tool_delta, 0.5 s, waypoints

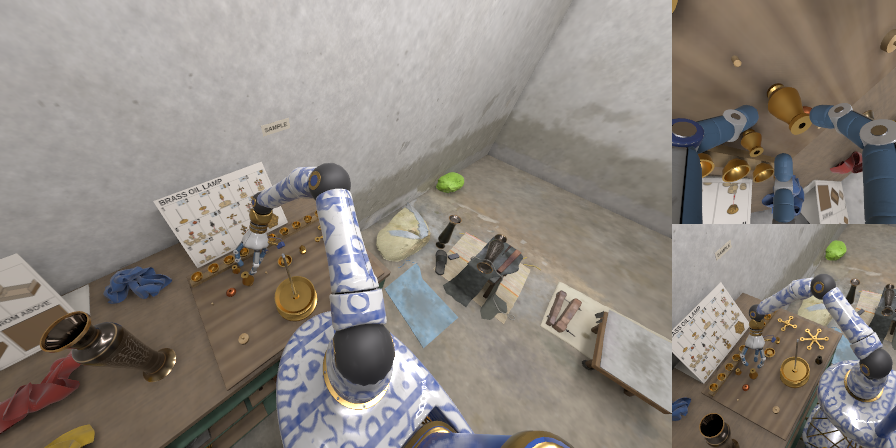R -314 732 447, -30 85 -43, -49 -52 -70, 51, tips 0 -34 146, 29 17 147, -29 16 146. Base. Camera 826, 0 75 66, 100 0 0

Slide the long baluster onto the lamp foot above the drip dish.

R500501556500500500499i500500500m500500500
